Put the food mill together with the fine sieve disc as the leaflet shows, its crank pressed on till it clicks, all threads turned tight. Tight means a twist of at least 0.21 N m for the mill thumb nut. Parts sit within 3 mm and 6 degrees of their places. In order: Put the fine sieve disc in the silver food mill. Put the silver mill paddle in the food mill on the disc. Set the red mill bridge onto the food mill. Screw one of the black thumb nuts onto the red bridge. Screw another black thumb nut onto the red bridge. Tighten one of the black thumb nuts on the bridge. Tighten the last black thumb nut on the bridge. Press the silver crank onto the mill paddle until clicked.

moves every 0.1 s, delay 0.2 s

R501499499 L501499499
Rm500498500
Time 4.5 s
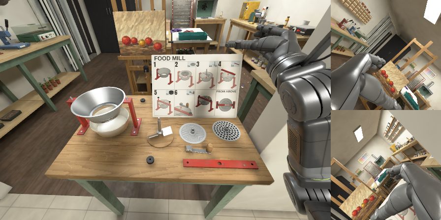C541 R551521346446497584583484553096t515488623i521606624m504606625r487607622l472604602e591597279 L443488337543499590589518457096t515512623i521394624m504394625r487393622l472396602e382539281

Ri498500500m500481499r500489501l500498501
Ri496500500m500456485r500458494l502476507
Ri495500500m502445462r502437467l506446496
Rm502460457r503450448l507439468
Ri498500500m502483470l505462455
Rm501496487l501489465
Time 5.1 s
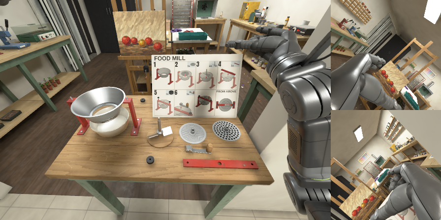C541 R551521346446498584583484553076t515488623i517605624m505552599r488549602l476562605e591596279 L443488337543499590589518457096t515512623i521394624m504394625r487393622l472396602e382539281

Rm500499494l500500486
Rm500500495r500501495l501500495
Rl501501497 Lm500502500
Rr500500498l501500499 Li498500500m500519499r500511501l500502501
Rr500500499l500501499 Li496500500m500544485r500542494l502524507
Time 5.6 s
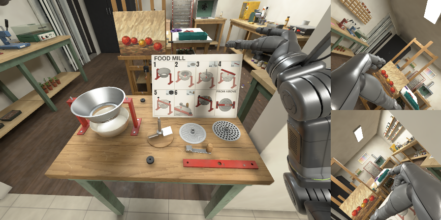C541 R551521346446498584583484553072t515488623i515605624m506544575r490540568l479538562e591596279 L443488337543499590589518457096t515512623i521394624m504394625r487393622l472396602e382539281

Li495500500m502555462r502563467l506554496
Lm502540457r503550448l507561468
Li498500500m502517470l505538455
Lm501504487l501511465
Lm500501494l500500486
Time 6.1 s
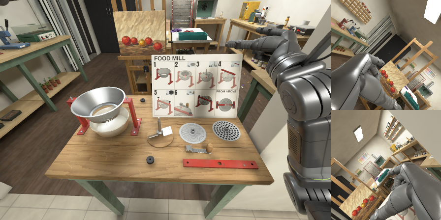C541 R551521346446498584583484553072t515488623i515606624m506544574r490540566l479539560e591596279 L443488337543499590589518457072t515512623i516396624m506455585r490460580l478459586e382539281

Lm500500495r500500498l501500496
Lr500499496l501499497 B499503506
Lr500500498l501500498 B497511521
Lr500500498l500499499 B494521540
L494499497r500500498l500499499 B492529554
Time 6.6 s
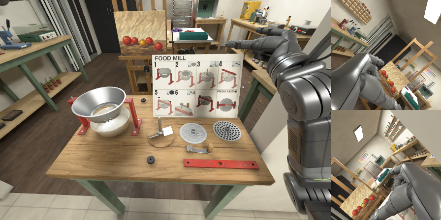C541 R551522346446498584583484553072t515488623i515606624m506544574r490540566l479539560e591596278 L443488337543499590589518457072t515512623i515395624m506456574r490460568l479462561e382539282

B491532559
B492530554
B494521540
B497511521
hold
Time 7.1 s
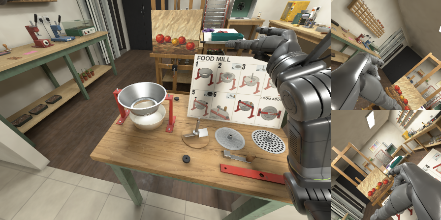C541 R551521346446498584583484553072t515488623i515606624m506544574r490540566l479539560e595596277 L443488337544498590589518457072t515512623i515394624m506456574r490460566l479461560e386539283

hold
hold
hold
hold
hold
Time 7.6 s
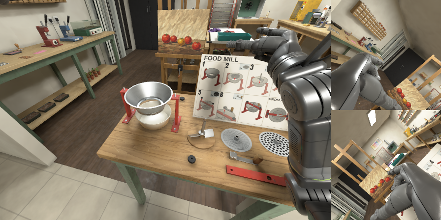C541 R552522346446498584583484553072t515488623i515606624m506544574r490540566l479539560e590597278 L443488337544499590589518457072t515512623i515394624m506456574r490460566l479461560e381538281

hold
hold
hold
L501501500499500501500
L500507502497501503500
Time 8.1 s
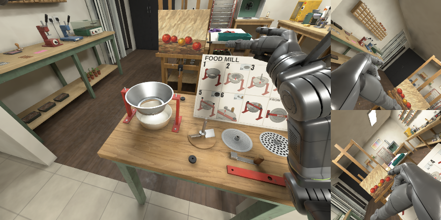C541 R551521346446498584583484553072t515488623i515606624m506544574r490540566l479539560e591596279 L443488337544499590589518457072t515512623i515394624m506456574r490460566l479461560e382539281

L500514505494502505500e497509500
L500521508491503507500e497512501
L501528511488505509500e498516501
L500535511486506511500e496517498
L500540510484508513500e494519496
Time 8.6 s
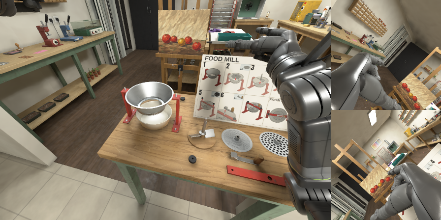C541 R551521346446498584583484553072t515488623i515606624m506544574r490540566l479539560e591596279 L443495340546511588586520453072t515512623i515394624m506456574r490460566l479461560e381542281

L500544508483509514500e493521495
L500548506482511515500e493525495
L500551503482514516500e492524491
L499552499483516516500e490525487
L499551495484517516500e491522486
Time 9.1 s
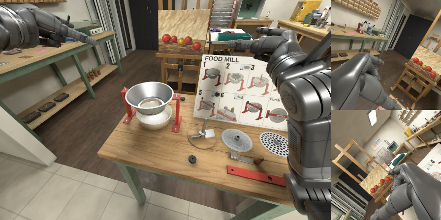C541 R552521346446498584583484553072t515488623i515606624m506544574r490540566l479539560e591596279 L443519345552547571571522433072t515512623i515394624m506456574r490460566l479461560e378552279

L499551491484519516500e491519484
L499548487485520515500e491517483
L499543483487521513500e491516482
L500539481489521512500e492513482
L499535480491521511500e492510481
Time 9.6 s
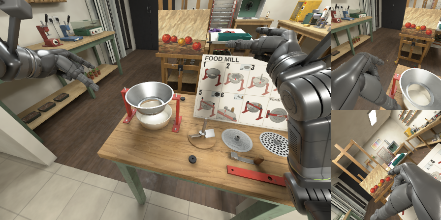C541 R551521346446498584583484553072t515488623i515606624m506544574r490540566l479539560e591596278 L442546340553576537540515410072t515512623i515394624m506456574r490460566l479461560e373563271

L500530480492521509500e493508483
L500525480493520508500e493505484
L500520481495519506500e494501484
L500516482497517505500e495500486
L501514483497515504500e496501489
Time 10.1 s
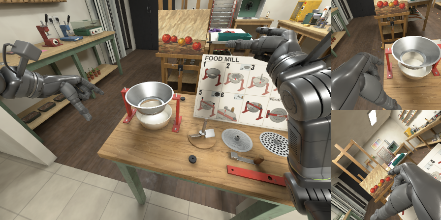C541 R552521346446498584583484553072t515488623i515606624m506544574r490540566l479539560e591597279 L442564329547588506503505400072t515512623i515394624m506456574r490460566l479461560e369568262

L501510485498513503500e497500491
L501507488499511502500e497498491
L501505491499508502500
L501503494499505501500
L501501496
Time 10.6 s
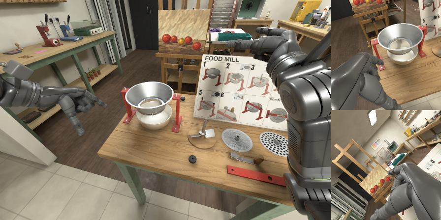C541 R552521346446498584583484553072t515488623i515606624m506544574r490540566l479539560e591597279 L442570322542590492480501402072t515512623i515394624m506456574r490460566l479461560e367568256

L501499498500501500500
hold
hold
hold
hold
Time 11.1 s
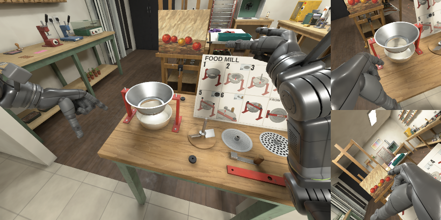C541 R552521346446498584583484553072t515488623i515606624m506544574r490540566l479539560e591597279 L442571321541591490476500403072t515512623i515394624m506456574r490460566l479461560e367567255

L501498498
L502497497
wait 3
R504508497497499497500t500504501i500497501 L502507505t500496501i500503501
R509518494493497494500t500509502i500491502 L504517512t500491502i500509502
R514528492490496492500t500511501i500489501 L505525516t500489501i500511501
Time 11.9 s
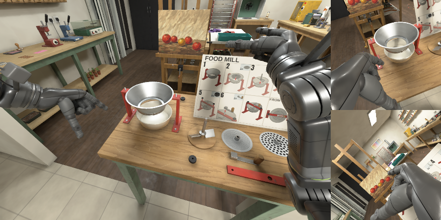C541 R552521346446498584583484553072t515488623i515606624m506544574r490540566l479539560e591597279 L442570320541591490476500403072t515512623i515394624m506456574r490460566l479461560e367567255

R516534492488495490500t500513500i500488500 L505527515t500488500i500512499
R516538492486495489500t500510500i500489500e530503473 L504526510t500490496i500511493
R516539491485495488500t500511500i500488500 L502521504t500490490i500512485
R516540491485494487500t500513500i500487500 L501512500t501488483i501511484
R516541491485494487500t500511500i500488500 Lt501491486i501509490
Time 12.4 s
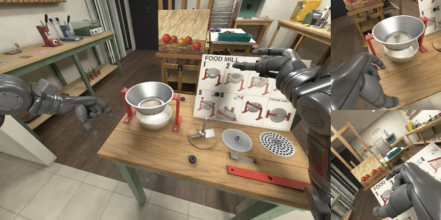C541 R557537343442520579577482561048t515504625i516589625m506544574r490540566l479539560e602599269 L444582327541590490476500403047t515496624i516412623m506456574r490460566l479461560e368573257

R516542492485494488500t500510500i500488500 Lt500495492i500504496
R516542493484494488500t500509500i500495500 Lt500497497i500503499
R515541493485494488500t500507500i500495500 Lt499498500i500503499
R514541493485495488500t501511498i501485497m500500499r500500499l500500499 Lt500491498i501510497m500500498r500499498l500500498
R514542493485495487500t500501500i499498500m500500501e515493481 Lt500497499i500502500m501500500r499500500l500501500
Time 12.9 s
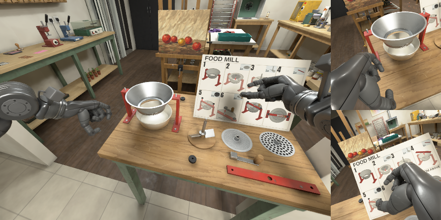C541 R565560339443552563566484573023t515520625i516572626m506544574r490540566l479539560e614599255 L444585327541591490476500403028t516483607i516425608m506456574r490460566l479461560e368574256

R513543494485494487500t501511498i501491498m500500499e513492484 Lt501500500i499497501m500500501r500500501l500500501
R513543494485494488500t499497500i499506501m500500501 Ll500500501
R511542495485494488500i499505501r500500501l500500501 Lt500502500
R510539496486495489500t499494501 Li500499500
R507535497488496490500 L500499500
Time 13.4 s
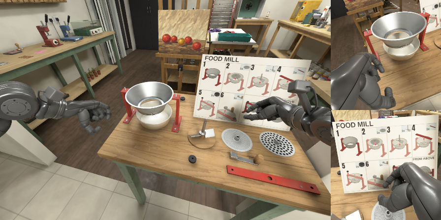C541 R572582336452577541556491583008t516530623i516563624m506543574r490540565l479539559e621596246 L444585327541591490476500403023t517480607i516427607m506456574r490460566l479461560e368574256

R505529497490497492500
R503522498493497494500
R501511499496498496500
hold
hold
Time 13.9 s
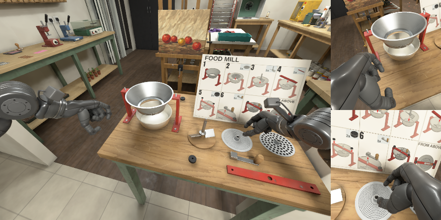C541 R576600333463591521549499587017t515524624i515569626m506544575r490540566l479539560e621596245 L444585328541591490476500403025t516481606i516426607m506456575r490460566l479461560e368574256

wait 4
R500498499 L500499499
hold
hold
L500499499
hold
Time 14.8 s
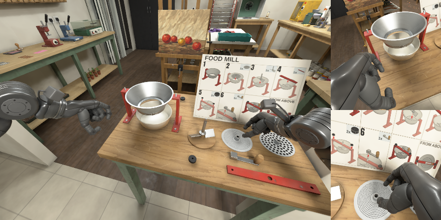C541 R576601333465591520548500588017t515524624i515569626m506544575r490540566l479539560e621596245 L443585328541591490476500403025t516481606i516426607m506456575r490460566l479461560e368574256

R500500499
R499506498500501500500
R496513498
R494518499500501501500
R494520500t500504500i500496500
R495518501t500506500i500494500
R496514501i500494500
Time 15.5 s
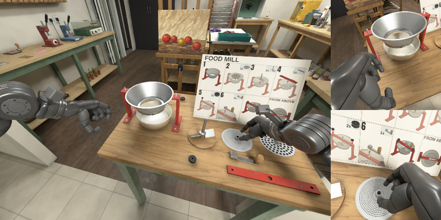C541 R574607333464591520549500587017t515524624i515569626m506544575r490540566l479539560e620598244 L443585328541591490476500403025t516481606i516426607m506456575r490460566l479461560e368574256

R498507501t500505500i500494500
Rt500504500i501494500
Rt500504500i501493500
Rt500501500i500497499
Rt500505498i501493497m500500499r500500499l500500499
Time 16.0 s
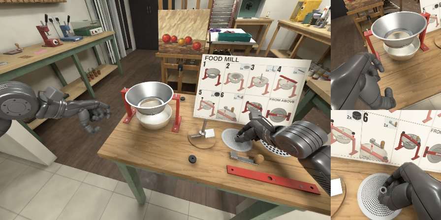C541 R573612334464591520549500587006t515531625i515561626m506543575r490540566l479539560e619601243 L443585328541591490476500403025t516481606i516426607m506456575r490460566l479461560e368574256

Rt501510497i502490496m500500497r500500497l501500497
Rt501511497
Rt501511497m500500497r500500497l501501497 L500499499
Ri501490497m500500497r500500497l501500497
Rm500500497r500500497l501500498
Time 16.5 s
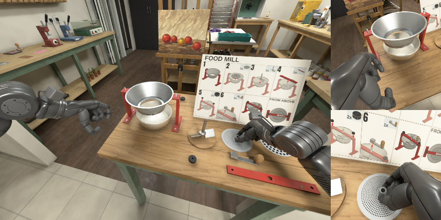C541 R573612334464591520549500587005t515532624i516559625m506544572r490540564l479539557e619601243 L443585328541591490476500403025t516481606i516426607m506456575r490460566l479461560e368574256

Rm500500497r500500497l500500498
R500492499
R499480499m500500497r500500497l500500498
R495466501
R490456503m500500497r500501498l500501498
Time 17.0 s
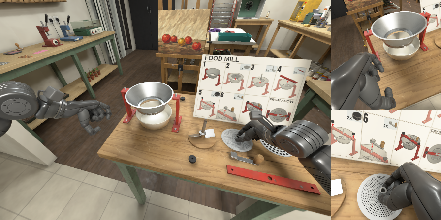C541 R573610334464591520549500587005t515532624i516559626m506544568r491540560l479539554e619601243 L443585328541591490476500403025t516481606i516426607m506456575r490460566l479461560e368574256

R482452505
R475452508t502510497m500500497r499501499
R468454511
R464457512m500501498r499501499l500501499e475476547
R460460513e476469544
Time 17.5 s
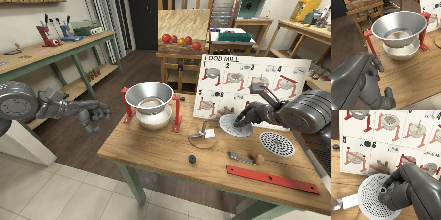C541 R564589337464591520549500587004t515532624i516559626m506544564r490541557l479540552e615594258 L443585328541591490476500403025t516481606i516426607m506456575r490460566l479461560e368574256

R457464514e480459539
R455468515r500502499l500501500e483453533
R455470515e478455530
R453472515e471460528
R451476516e466465527
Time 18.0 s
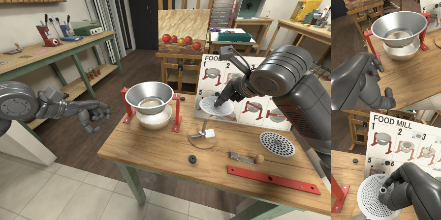C541 R543571344465591520549500587005t515532624i516559626m507545562r490543556l478542551e603577279 L443585327541591490476500403025t516481606i516426607m506456575r490460566l479461560e368574256

R451479517e461471524
R450483517e456478522
R448486517e456476518
R447493517e460469513
R448498518e460470510
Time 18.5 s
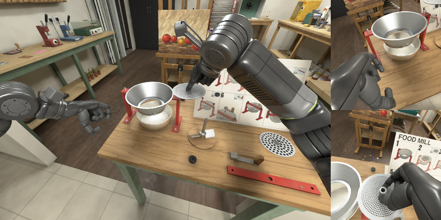C541 R517561353465591519549501587005t515532624i516559626m507545562r490543556l478542551e585560292 L444585327541591490476500403025t516481606i516426607m506456575r490460566l479461560e368574256

R450505517e457483508
R452515516e456498507
R456526515e460502505
R465535512e473501502
R478538507e486499501
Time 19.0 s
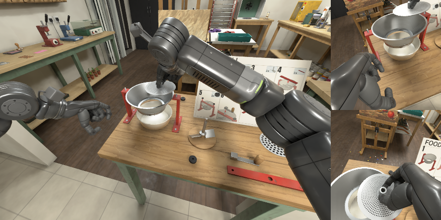C541 R491564362465591520549500587005t515532624i516559626m507545562r490543556l478542551e564550297 L444585327541591490476500403025t516481606i516426607m506456575r490460566l479461560e369574256

R489536503e495499500
R496531501e499499500
R499519500e500498500
R500509499e500500500
hold
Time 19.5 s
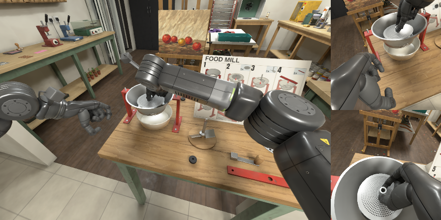C541 R481582365464591520549500587005t515532624i516559626m507545562r490543556l478542551e557550298 L444586327541591490476500403025t516481606i516426607m506456575r490460566l479461560e369574256

hold
hold
hold
hold
R502498498
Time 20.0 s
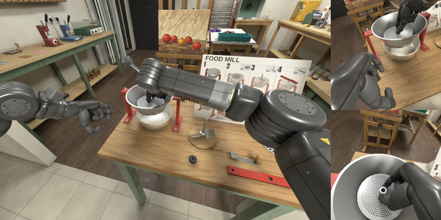C541 R481583365464591520549500587005t515532624i516559626m507545562r490543556l478542551e557550298 L444585327541591490476500403025t516481606i516426607m506456575r490460566l479461560e369574256

hold
hold
hold
hold
R502500498e499496500
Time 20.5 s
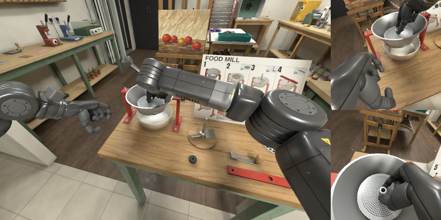C541 R482583365464591520549500587005t515532624i516559626m507545562r490543556l478542551e557550298 L444585327541591490476500403025t516481606i516426607m506456575r490460566l479461560e369574256

R502502498e499494500
R502503499e501494499
R501504499e499497500
R501504499
R501504498
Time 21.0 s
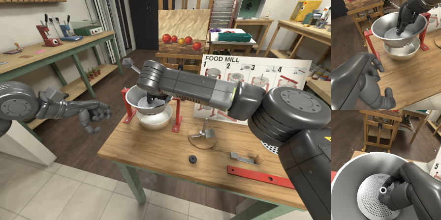C541 R482585365464591520549500587005t515532624i516559626m507545562r490543556l478542551e558548297 L444586327541591490476500403025t516481606i516426607m506456575r490460566l479461560e369574256

R501504499
R501504499t503510497
R501505499
R501503498
hold
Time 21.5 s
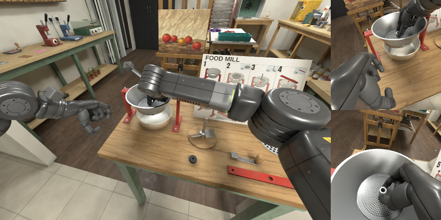C541 R482588365464591520549500587005t516532624i516559626m507545562r490543556l478542551e558549297 L444585327541591490476500403025t516481606i516426607m506456575r490460566l479461560e369574256

R501500499
R501500499
hold
R501500499t501507498i501493498
Rt500502499i500498499
Rt500499500i500501500
Rt500499500i500501500
Rt500498500i500502500
Rt500498500i499503500
Rt500494500i499508500m500500502r500499501l500499501
Rt499493500i499510500r500499502l500500503
Rt498492500i499510500m500499507r500498506l500499504
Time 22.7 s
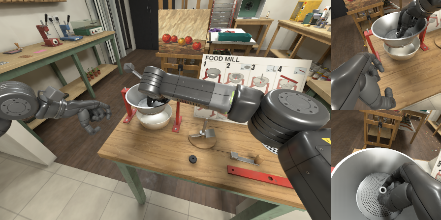C541 R482589365464591520549500587008t516530624i516561625m507545562r490543556l478542551e558549298 L444585327541591490476500403025t516481606i516426607m506456575r490460566l479461560e369574256

Ri499508500m500497506r500499504l501498506
R501498499m500499507r500497504
R501488498t499501500i500501500m500500506r500499505l501498504
R503476498500499500500t500507499i501494499m500501503r500500503l501500501
R510465495501497500500t501512498i502489498m500500497r500501499l501501498
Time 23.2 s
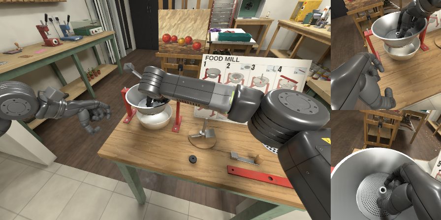C541 R482588365464591520549500587020t515522624i515572625m507543570r490540562l478540557e558549298 L444585327541591490476500403025t516481606i516426607m506456575r490460566l479461560e369574256

R519461490501496501500i501490499m500500497r500500497l501500497e522480495
R530463484500495502500t500496501i500504501m500500502r500500502l500499502
R540467480500495501500t500498501i500502501m500500503r500500503l500499502
R547476477500495501500t499494502i499505501r500500502
R548482476501495501500m499500501r500500501l500500501e552496483
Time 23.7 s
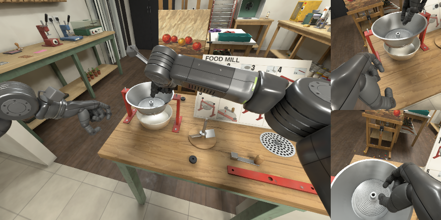C541 R489574362462591519545500589007t516531623i516564624m507543571r490540563l479539557e567542296 L444586327541591490476500403025t516481606i516426607m506456575r490460566l479461560e369574256

R550489475500494501500e554501479
R551493474500494501500e554505475
R551499474500494502500e552510472
R551505474500495501500e550511468
R549512475500495501500
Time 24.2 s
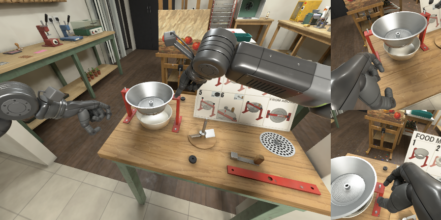C541 R512565350459590516536500593016t515525625i515569625m506543574r490540566l478539560e594541287 L444585327541590490476500403025t516481606i516426607m506456575r490460566l479461560e368574256

R546518477500495501500
R538526481500495501500
R529529485500495501500
R517528491500496501500
R509523495500497501500
